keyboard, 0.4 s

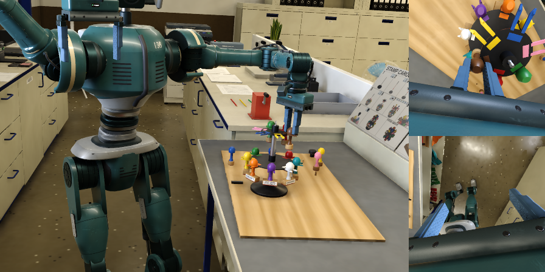R -240 141 1002, 0 100 0, -80 0 -60, 110. L 295 391 1368, 0 100 0, -60 0 80, 23. Base. Camera 621, 2 30 95, 100 -5 0

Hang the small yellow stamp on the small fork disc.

L> z18
